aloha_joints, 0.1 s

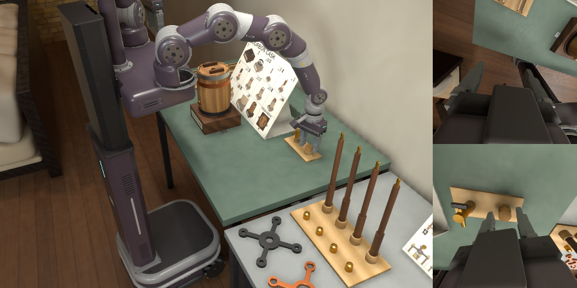R joints 24 68 25 59 0 28 -36, 485 -380 825, 1 0 -100, 20 -98 1, 48. L joints 49 2 24 121 0 33 -49, 247 399 1106, -1 -1 -100, 0 -100 1, 88. Torso joints 829. Base. Camera -362 -1166 1684, 39 69 -60, 85 -52 -4
[0.851, 0.042, 0.412, 2.116, 0.005, 0.584, -0.858, 0.94, 0.424, 1.182, 0.435, 1.029, -0.003, 0.486, -0.624, 0.51, 0.829, 0.000, 0.000, 0.000]

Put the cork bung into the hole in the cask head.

[0.852, 0.042, 0.412, 2.116, 0.005, 0.584, -0.859, 0.94, 0.423, 1.194, 0.434, 1.022, -0.002, 0.482, -0.624, 0.51, 0.829, 0.000, 0.000, 0.000]
